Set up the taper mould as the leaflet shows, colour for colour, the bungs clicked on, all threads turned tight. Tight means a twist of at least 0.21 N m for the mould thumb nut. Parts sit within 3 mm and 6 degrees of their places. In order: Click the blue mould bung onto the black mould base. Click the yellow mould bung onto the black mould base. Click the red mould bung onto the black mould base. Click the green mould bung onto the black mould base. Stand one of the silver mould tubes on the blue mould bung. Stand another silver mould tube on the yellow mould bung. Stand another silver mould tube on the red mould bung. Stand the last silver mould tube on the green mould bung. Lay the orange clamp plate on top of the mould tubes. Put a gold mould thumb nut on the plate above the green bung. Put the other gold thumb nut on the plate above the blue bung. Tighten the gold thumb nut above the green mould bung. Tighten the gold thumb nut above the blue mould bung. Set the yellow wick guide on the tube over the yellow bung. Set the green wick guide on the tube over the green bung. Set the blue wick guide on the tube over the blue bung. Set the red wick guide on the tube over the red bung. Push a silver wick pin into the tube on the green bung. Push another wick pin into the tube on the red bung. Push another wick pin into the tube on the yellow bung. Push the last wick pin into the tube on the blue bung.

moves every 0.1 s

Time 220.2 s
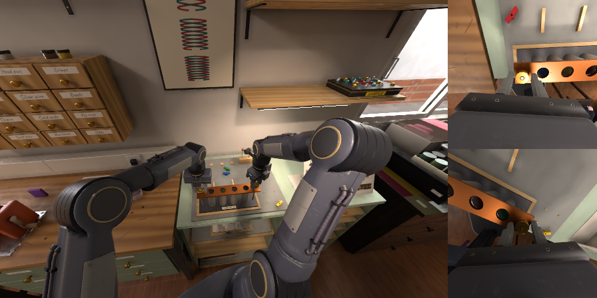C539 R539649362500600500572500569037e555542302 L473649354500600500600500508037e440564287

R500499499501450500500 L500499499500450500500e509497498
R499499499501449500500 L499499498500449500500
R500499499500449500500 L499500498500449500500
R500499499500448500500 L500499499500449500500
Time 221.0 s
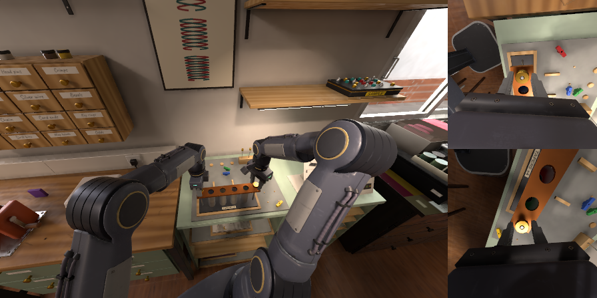C539 R539649362499600500432500573037e558543302 L473649354500600500493500600037e451561284

R500499499500448500500 L500499498500449501500
R500499499500451500487 L500499499500452500487
R499499499501462500500 L499500499501462500500
R499500498501476500500 L499500499501476500500
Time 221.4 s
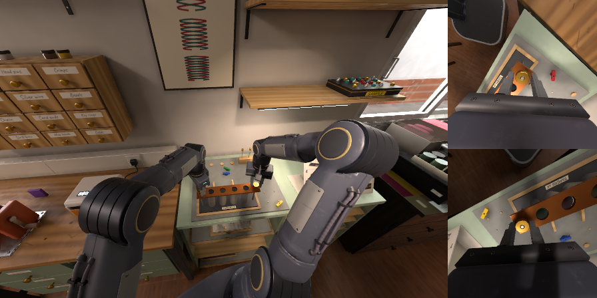C539 R539649362499600500402499519029e559544302 L473649354500600500435500576029e457560283

R500500498500489500500 L500499499500489500500
L500499499
R500500498500500500495
hold
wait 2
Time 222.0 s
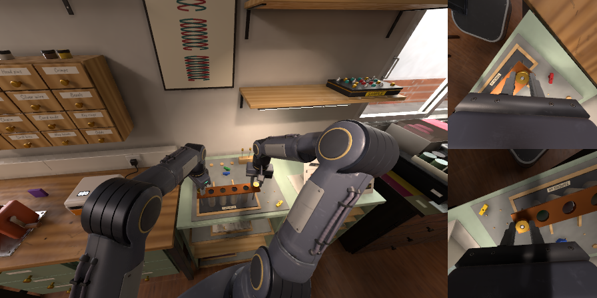C539 R539649362499600500401499512029e559544302 L473649354500600500431500572028e459560283

R500500498500511500500 L500499499500511500500
R500500498500524500500 L500499499500524500500
R500500498500537500500 L500499499500536499500
R499500498500547500500 L499499498500546499500e482501504
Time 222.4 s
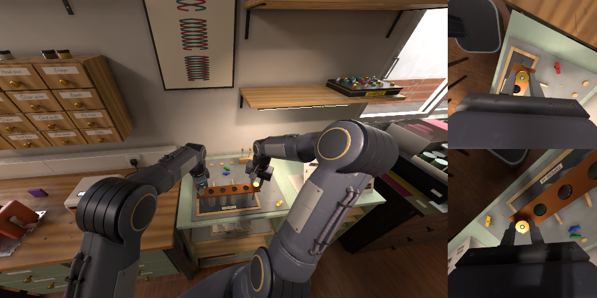C539 R539649362500600500410499544029e558543302 L473649354500600500459500591027e456560283

R499500498500550500500 L499499498500549500500
R499500498500551500500 L499499498500550500500
R499500498500552500500 L499499499500551499500
R499500499500552500500 L499499499500551499500
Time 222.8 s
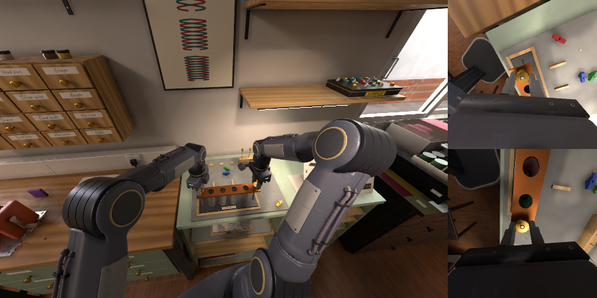C539 R539649362500600500475500597029e557543302 L473649354500600500542500591027e449561285

R498500499500552501500 L499499499500551500500
R498500499500552501500 L499499499500551500500
R498500500500553501500 L499499500500552500500
R498499500500553500500 L499499500500552500500
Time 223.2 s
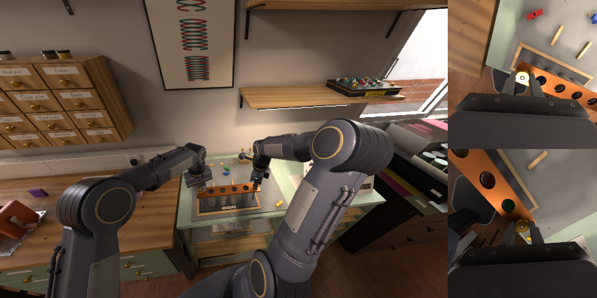C539 R539649362500600500541500591029e555543302 L473649354500600500590500544027e443563287

R498499500500552500500 L499499500500551500500
R498499501500552501500 L500499500500551500500
R499499501501553501500 L500499500500552499500
R499499501501553501500 L500499500500552499500e486509505
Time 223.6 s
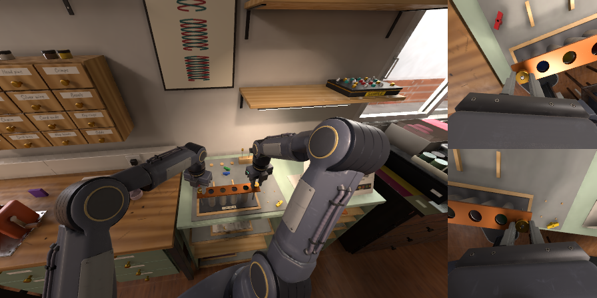C539 R539649362500600499596500527029e554542302 L473649354500600499591500459027e438565289

R499499501501552500500 L500499500501551499500
R499499502501552500500 L501499500501552499500
R500499502501552500500 L501498500500552500500
R500499502501552500500 L501498499500551500500
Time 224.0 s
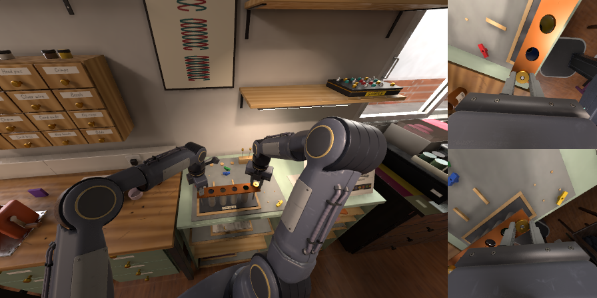C539 R539649362500600499588500452029e553542302 L473649354499600500536500407027e434568290

R501499501501552500500 L501498499500551499500
R501499501501553500500 L501498499500552499500
R501499501501552500500 L501498499500551499500
R501499501501553500500 L501498499500551499500e489510504
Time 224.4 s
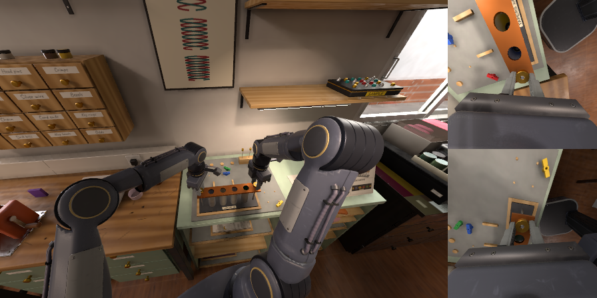C539 R539649362499600499528500404029e551541302 L473649354499600500461500408027e430571291

R502499501501553500500 L501498498500552499500
R502499500500552499500e498500501 L501498498500552499500
R502499500500552499500 L501498498500551500500
R502499500500550500510 L501498498500548500510
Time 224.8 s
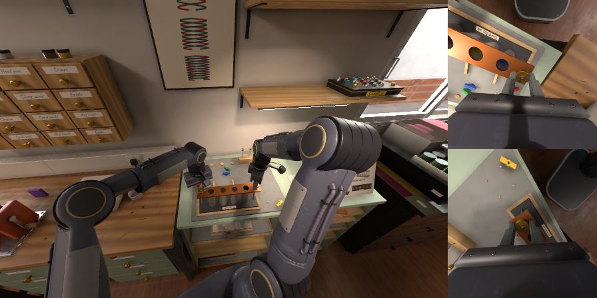C539 R539649362499600500452499412029e550541301 L473649354500600500407500463027e426575293

R502499499500538500508 L500498498500537500500
R501499499500522499500 L500498497500522500500
R501499499500501499500 L500498498500500500500
R500499499501482500500 L499500499500481500500
